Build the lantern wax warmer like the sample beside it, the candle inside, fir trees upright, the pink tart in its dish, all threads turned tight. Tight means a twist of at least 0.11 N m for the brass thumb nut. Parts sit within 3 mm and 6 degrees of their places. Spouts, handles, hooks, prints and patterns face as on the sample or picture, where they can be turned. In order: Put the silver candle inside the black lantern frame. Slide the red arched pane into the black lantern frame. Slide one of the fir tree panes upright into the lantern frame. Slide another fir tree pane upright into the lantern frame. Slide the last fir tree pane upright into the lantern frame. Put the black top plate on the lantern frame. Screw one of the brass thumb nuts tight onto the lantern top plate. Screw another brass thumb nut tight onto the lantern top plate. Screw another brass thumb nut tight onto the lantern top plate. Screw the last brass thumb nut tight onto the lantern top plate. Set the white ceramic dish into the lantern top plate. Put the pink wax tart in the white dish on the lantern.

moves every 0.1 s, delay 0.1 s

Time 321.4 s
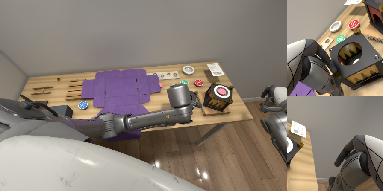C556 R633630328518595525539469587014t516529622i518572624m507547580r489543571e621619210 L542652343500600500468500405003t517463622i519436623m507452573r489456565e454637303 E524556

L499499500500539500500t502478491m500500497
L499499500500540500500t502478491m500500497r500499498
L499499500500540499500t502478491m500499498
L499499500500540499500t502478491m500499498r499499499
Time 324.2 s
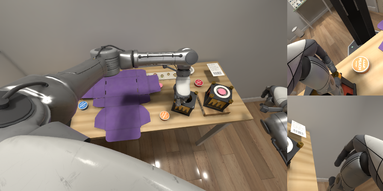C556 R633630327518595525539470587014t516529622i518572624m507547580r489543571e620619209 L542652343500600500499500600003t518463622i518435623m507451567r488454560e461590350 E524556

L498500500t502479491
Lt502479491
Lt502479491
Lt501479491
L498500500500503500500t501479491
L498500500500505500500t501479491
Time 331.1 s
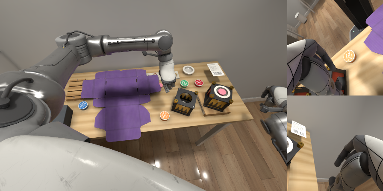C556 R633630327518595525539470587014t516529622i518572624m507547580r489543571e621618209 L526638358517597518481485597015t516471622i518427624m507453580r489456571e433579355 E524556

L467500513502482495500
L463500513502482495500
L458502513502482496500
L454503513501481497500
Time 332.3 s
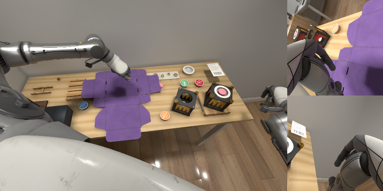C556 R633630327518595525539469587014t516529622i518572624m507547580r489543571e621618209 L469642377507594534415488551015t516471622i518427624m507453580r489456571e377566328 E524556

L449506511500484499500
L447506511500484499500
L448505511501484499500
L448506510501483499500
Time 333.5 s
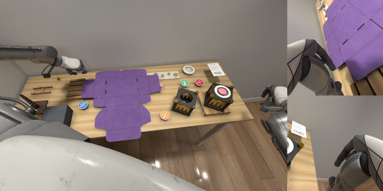C556 R633629328518595525539469587014t516529622i518572624m507547580r489543571e622618210 L400652394487594532403495475015t516471622i518427624m507453580r489456571e362548308 E524556

L454510509501481499500
L456510509501481499500
L457510509501481500500e502507503
L456511509501481500500e504508507
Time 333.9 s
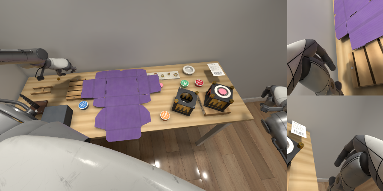C556 R633629328518595525539469587014t516529622i518572624m507547580r489543571e622618210 L379657399480594528415498448015t516471622i518427624m507453580r489456571e361552307 E524556

L457510509502482500500
L460510508502483499500
L468507506501486499500
L477505504500489500500
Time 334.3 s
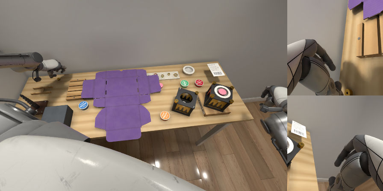C556 R633630328518595525539470587014t516529622i518572624m507547580r489543571e622618209 L360662403475594523432500427015t516471622i518427624m507453580r489456571e362558308 E524556

L488502502
L497499500501499501500
hold
hold
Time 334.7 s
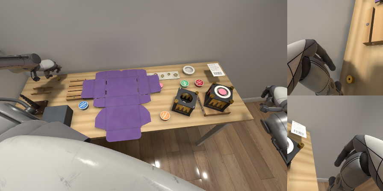C556 R634630328518595525539470587014t516529622i518572624m507547580r489543571e622618209 L353664405473594521440500420015t516471622i518427624m507453580r489456571e363560309 E524556

hold
hold
L502498499
L503498499
hold
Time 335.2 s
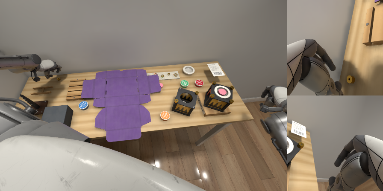C556 R634630328518595525539470587014t516529622i518572624m507547580r489543571e622618209 L354664405473594521440500420015t516471622i518427624m507453580r489456571e363559309 E524556

hold
hold
L498508500
L496518501
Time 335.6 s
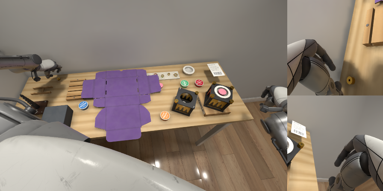C556 R633630328518595525539470587014t516529622i518572624m507547580r489543571e622618209 L354664405473594521439500420015t516471622i518427624m507453580r489456571e363559310 E524556

L497522500
L499520499
L500516498
L500512499
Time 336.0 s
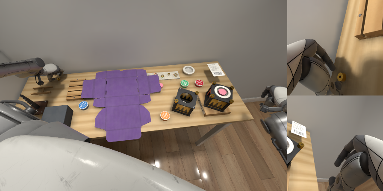C556 R634630328518595525539470587014t516529622i518572624m507547580r489543571e622618209 L353674405473594521439500420015t516471622i518427624m507453580r489456571e365570309 E524556

L500506499
hold
hold
L500498498t500499500i500502500
Lt501495500i501505500
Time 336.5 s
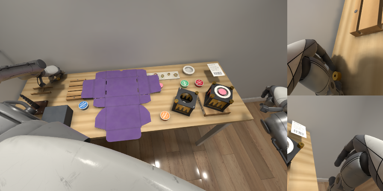C556 R634630328518595525539470587014t516529622i518572624m507547580r489543571e622618209 L352676405473594521439500420015t516471622i518427624m507453580r489456571e366574309 E524556

hold
Li501505500
Lt501496500i500505500
Lt501496500i500505500
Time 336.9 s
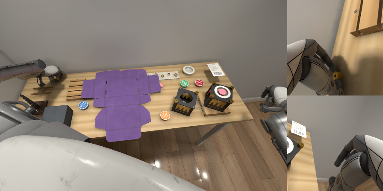C556 R633630328518595525539470587014t516529622i518572624m507547580r489543571e622618209 L352676405473594521439500420007t517467622i519432624m507453580r489456571e366574309 E524556

Lt500501500i500501500
Lt500497499i501503498r500500499
Lt500494498i501506497m500500497r500500497
Lt500491497i501508496
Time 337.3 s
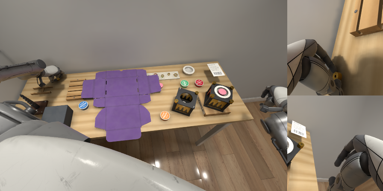C556 R633630328518595525539470587014t516529622i518572624m507547580r489543571e622618209 L352676405473594521439500420006t517466622i519434623m507453580r489456571e366574309 E524556

Lt500492498m500500496r500500497
L501499498t500492498i501508497m500500497r500500497e500504498
Lt500492498m500500497r500500497e499513491
Lt500492497m500500497r500500497e499521486
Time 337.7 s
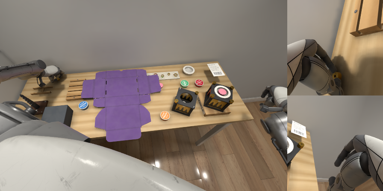C556 R633630328518595525539470587014t516529622i518572624m507547580r489543571e622618209 L352676405473594521439500420004t517464622i519435623m507453575r489456567e365575309 E524556

Lt500492498m500500497r500499497e501526484
Lt500492498m500500497r500499497e504529485
Lt500492498m500500497r500499497e507532486
Lt500492498m500500497r500499497e511535487
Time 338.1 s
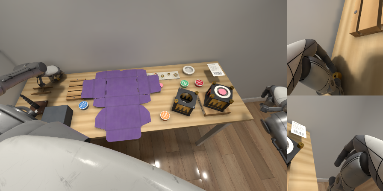C556 R634629328518595525539469587014t516529622i518572624m507547580r489543571e622619210 L353676405473594521439500420004t517464622i519435623m507453572r489455563e366585302 E524556

Lt500492498m500499497e514536490
Lt500492498r500499499e518536493
Lt500492497m500499499r500499499e522536497
Lt500492497m500499499e526534501
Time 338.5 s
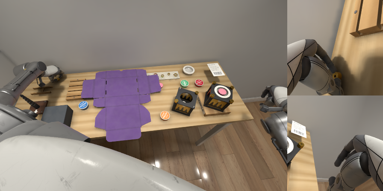C556 R633629328518595525539470587014t516529622i518572624m507547580r489543571e622618210 L352676405473594521439500420004t517464622i518435623m507452568r489454560e373603296 E524556

Lt500492497e529531505
Lt500492498e531528510
Lt500492498e532525514
Lt500492498e534522517
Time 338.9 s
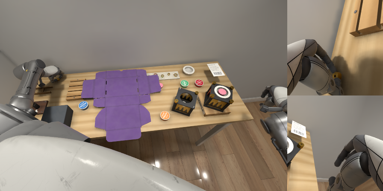C556 R633630328518595525539470587014t516529622i518572624m507547580r489543571e622619210 L352676405473594521439501421005t517464622i518435623m507451568r489454560e386615299 E524556

Lt500492498e527514516
Lt500492498
Lt500492497
Lt500494497i501507497
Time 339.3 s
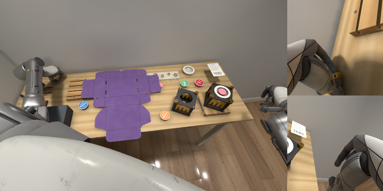C556 R633630328518595525539470587014t516529622i518572624m507547580r489543571e621618209 L352676405473594521439501420005t517464622i518435623m507451568r489454560e392619302 E524556

Lt500493497
L501498499t500496499i501505498
L501488499t499497500i500503499m500500501r500500501
L504476498t499497500m500500502r500501502
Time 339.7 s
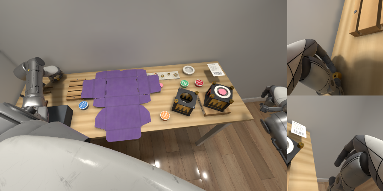C556 R633630328518595525539470587014t516529622i518572624m507547580r489543571e622618209 L352676405473594521439500420005t517464622i519435623m507451568r489454560e393619302 E524556

L518471496500502499500t499497499m500501503
L534474493501505498500t500496499i501504499r500501502
L545480490502507498500t500495498r500500501e511517484
L550484490502508497500t500494498i501505498m500499499r500499500e514517485
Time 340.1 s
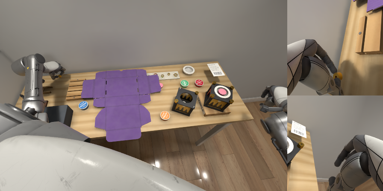C556 R633629328518595525539470587014t516529622i518572624m507547580r489543571e622618209 L362665403475594523436502423004t517464622i519436623m507452570r489455562e393622297 E524556

L551486490501509497500t500493498i501506498m500499498r500499499e514515486
L552486490501509497500t500492497i501507497r500499498e514513488
L552487489502508496500t500491497i501508497e514512488
L551488488502508496500t500491497m500500499e514511490
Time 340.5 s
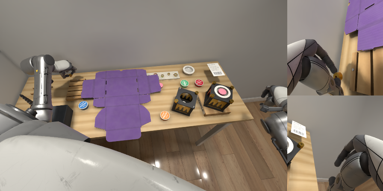C556 R633629328518595525539470587014t516529622i518572624m507547580r489543571e622618210 L385659399481594528427506432004t517464622i519436624m507451569r489453561e399629290 E524556

L551488489501508497500t500491497i502509496e515511492
L552489489501508497500t500491497e516510494
L553490488500508497500t500491497e516509494
L552490487500507497500t500491497i501509496e517509495
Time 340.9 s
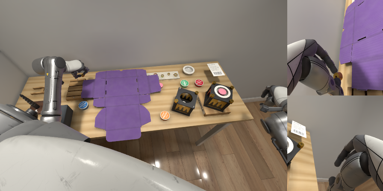C556 R633629328518595525539470587014t516529622i518572624m507547580r489543571e621618210 L408654394488594532420510441004t517464622i519436624m507451568r489453560e405634285 E524556

L552491487500507496500t500491497e518509496
L552492487500507496500t500491496e519508496
L551492487500507497500t500491496e520508497
L551493487500506497500t500491496
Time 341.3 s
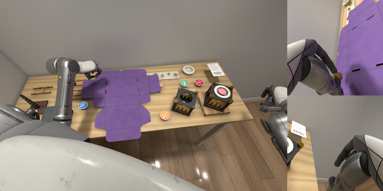C556 R633629328518595525539470587014t516529622i518572624m507547580r489543571e621619210 L430651388496594533415514449004t517464622i519436624m507451568r489453560e413638282 E524556

L552494486500506497500t500491497
L551494486499506497500t500492497i502508496
L550494486499506497500t499494498i501505498e524506500
L550494485499506497500t499495498i500504498e527506500
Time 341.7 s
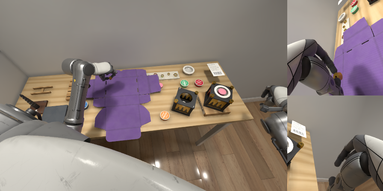C556 R633629328518595525539470587014t516529622i518572624m507547580r489543571e621618210 L453648382502595532411516457004t517464622i519436624m507451568r489453560e421641280 E524556

L551494485499506497500t499496499i500504499m500500501r500501501e517503500
L551494486500506497500t499496499m500501502r500501502e506501501
L550494486500505497500t499495498i501505498e502500503
L549494486499505497500t499494498m500500501e503500506
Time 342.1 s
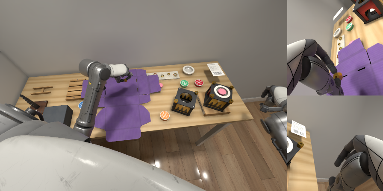C556 R633630328518595525539470587014t516529622i518572624m507547580r489543571e621618210 L476646375508595531409519464004t517464622i519436624m507452569r489454562e429643280 E524556

L550495485499506497500t499493497i501506497m500499499r500499499e511500507
L550495485499506497500t499492497i501507497e508499509
L550495486500506497500t499494498i501504498e508499511
L550494486500506497500t499494498i501505498e506497515
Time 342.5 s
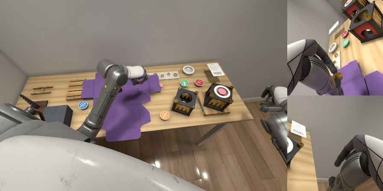C556 R633630328518595525539470587014t516529622i518572624m507547580r489543571e621618210 L501643368514595529406522473004t517464622i519436624m507451569r489453561e433643284 E524556

L550495485499506497500t499493497i501506497r500500499e512498514
L549495484499506498500t499492497i501507497m500500499e515498515
L550496483500506499500t499493497i501506497e514497517
L549497483501507500500t499492497i501507497e513495520
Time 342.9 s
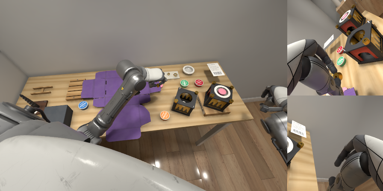C556 R633630328518595525539470587014t516529622i518572624m507547580r489543571e621618210 L521641362518595527405524480004t517464622i519436624m507451568r489453560e437642289 E524556

L548498481501507501500t499491497i501508497e514494521
L548499479501508502500t500490497i502508496e516492523
L547502475503509504500t500490497e518491524
L545504472504510507500t500491497e520489526
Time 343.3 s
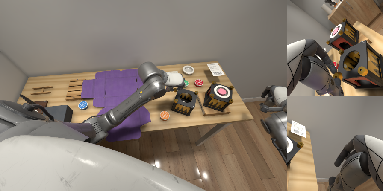C556 R633630328518595525539470587014t516529622i518572624m507547580r489543571e621618210 L543641353518595527403521491004t517464622i519436624m507451568r489453560e444639297 E524556

L541507471505511510500t499491496e522487527
L536508470505511511500t499491496e524485527
L528507475505509510500t500491496e519484526
L519505482504506507500t500491496e514485524
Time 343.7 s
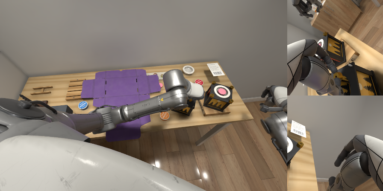C556 R633630328518595525539470587014t516529622i518572624m507547580r489543571e621618210 L560645340507594532400505508004t517464622i519436624m507451568r489453560e454634308 E524556

L509503491501503503500t500491497e507490515
Lt499492497i500507497
L499499499500501500500t499493498
Lt499496499i500504499
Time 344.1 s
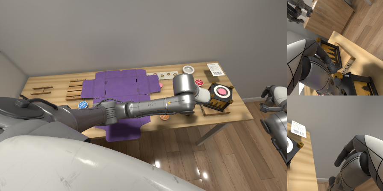C556 R633630328518595525539470587014t516529622i518572624m507547580r489543571e621618210 L564646336504594534401500512004t517464622i519436624m507451568r489453560e457630315 E524556

Lt499496499m500500502r500501501
L499499499501499502500t499496498m500501502r500501502
L499499498502499505500t499495498m500501503
L500498497504499506500t499495498r500500502e511494507
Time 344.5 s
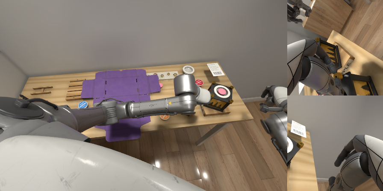C556 R633630328518595525539470587014t516529622i518572624m507547580r489543571e621618210 L564647336501593536401497511004t517464622i519436624m507452569r489454562e458630315 E524556

L500498497504499507500t499495498e511491511
L499499497504498508500t499495498e511489513
L499499497504498508500t499496498e511488513
L499499498504499507500t499495498i501504498e510488512
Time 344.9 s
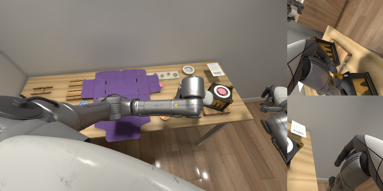C556 R633630328518595525539470587014t516529622i518572624m507547580r489543571e621618210 L564646335490590541401485509003t517464622i518436624m507452571r489454563e463626319 E524556

L499498498504499506500t499496498e509489511
L499499498t499495498
L499499499t499495498
Lt499495499
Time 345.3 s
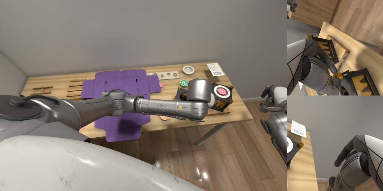C556 R633630328518595525539470587014t516529622i518572624m507547580r489543571e620618210 L564646335483588545403478507004t517464622i519436624m507452571r489454563e466622323 E524556

Lt499495499
Lt499495499
Lt499495498
L498500499t499495498
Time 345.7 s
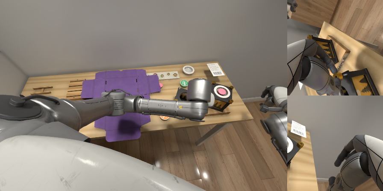C556 R633630328518595525539470587014t516529622i518572624m507547580r489543571e621618210 L564646335484588545403478507003t517464623i519436624m507452571r489454563e466622323 E524556

Lt499495498
L498500500t499495498
Lt499495498
Lt499495498
Lt499496498
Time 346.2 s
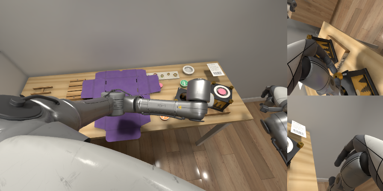C556 R633630328518595525539470587014t516529622i518572624m507547580r489543571e621618210 L563646335484588545403478507003t517464622i519436624m507452571r489454563e466623323 E524556

L498500498500500501500t499496498
L499501496500500502500t499495498
L499503496500499502500t499495499
L499504497t499495499
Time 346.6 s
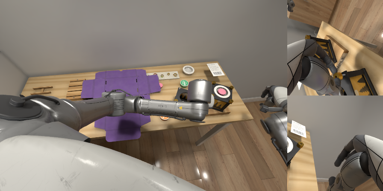C556 R633630327518595525539470587014t516529622i518572624m507547580r489543571e621619209 L563647334482587545403476507004t517464622i519436624m507452571r489454563e467623322 E524556

L499505498t499495499
L499505499t499495498
L498504500t499495498
Lt499496498
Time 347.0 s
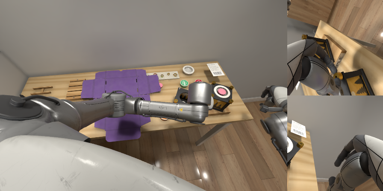C556 R633630327518595525539470587014t516529622i518572624m507547580r489543571e621618210 L563650334481587545403476506003t517464622i519436624m507452571r489454563e467623322 E524556

Lt499496498
Lt499496498
Lt499496498
Lt499498499i500502499
Lt500499500i500501500
L498499500499497497500t500501500i500499500
L498498500497491494500
L498497501495481489500t500502500i500499500e494506494
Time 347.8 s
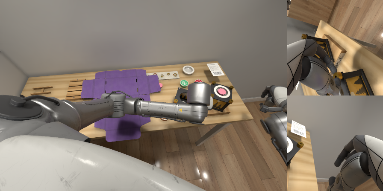C556 R633630328518595525539470587014t516529622i518572624m507547580r489543571e620619210 L563650334482588544403478504004t517464622i519435624m507452571r489454563e466624321 E524556

L497496502491467481500t500502500i500499500e490508493
L496497502488456478500t499505500i499495500e491509491
L496500502485452480500m500501504r500501504e500511484
L497502502485455484500m500500506r500501505e507509483
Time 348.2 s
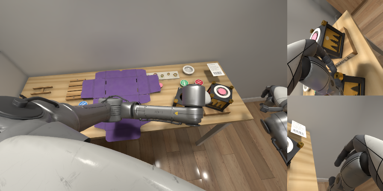C556 R633630328518595525539470587014t516529622i518572624m507547580r489543571e621618210 L563649334488596524408499460007t517466622i518433624m507452571r489454563e462627317 E524556

L498504500487463489500m499500507r500501505e511508483
L498503500491475494500m499500505r500501504e509504490
L499501500496489498500r500501503
L499499500500497499500m500500502
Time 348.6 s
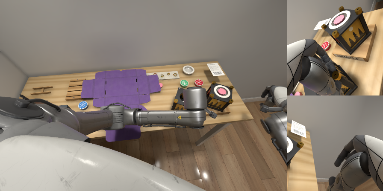C556 R633630328518595525539470587014t516529622i518572624m507547580r489543571e621618210 L562651334499600500443500418012t516469622i518429624m507453578r489456569e465631311 E524556

hold
Lr500500501
Lt500497500i500504499
L500500499t501495500i501506499
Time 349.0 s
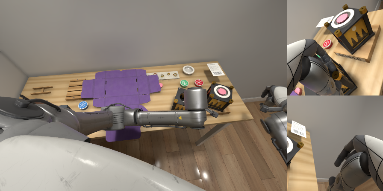C556 R633630328518595525539469587014t516529622i518572624m507547580r489543571e621618210 L563651334500600500445500416012t516469622i518428624m507453580r489456571e466631310 E524556

Li501506500
L500499500500501500500t501495500i501505500
Lt501495500i500499500
L499499499500501500500t500498500i500502499
